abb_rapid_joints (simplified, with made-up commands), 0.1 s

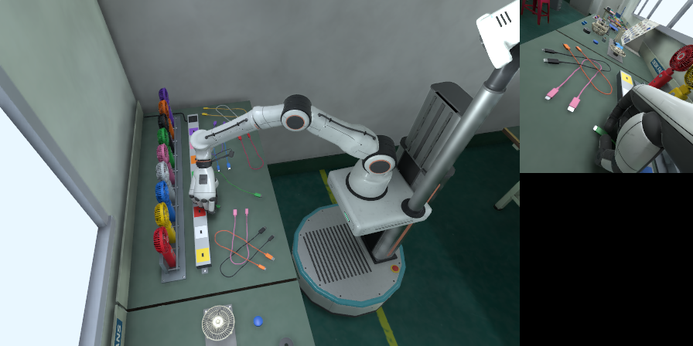R joints 23 57 67 -114 -85 90, 693 -119 2, -5 7 -100, 29 96 5, 0, tips 24 52 154, 26 80 157, 9 63 96, -14 59 85, -31 57 77. Torso joints 479. Base. Camera 675 661 1137, -15 -62 -77, -97 24 -1
MoveAbsJ [23.3,57.0,66.5,-113.7,-84.7,90.1], v10, fine, tool0;
g_MoveTo 0.0;
Set_thumb [24.3,51.6,154.4];
Set_index [25.8,80.1,156.5];
Set_middle [8.9,62.6,95.7];
Set_ring [-13.9,58.6,85.1];
Set_little [-30.8,57.1,77.3];
Set_torso [479.4];
Set_base [0.0,0.0,0.0];

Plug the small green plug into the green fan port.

MoveAbsJ [23.3,56.8,66.6,-113.7,-85.0,90.3], v20, fine, tool0;
g_MoveTo 0.4;
Set_thumb [24.4,53.7,153.3];
Set_index [25.9,79.2,156.2];
Set_middle [8.8,62.6,96.9];
Set_ring [-14.1,58.4,85.2];
Set_little [-30.3,57.1,77.3];
Set_base [0.1,0.0,0.0];
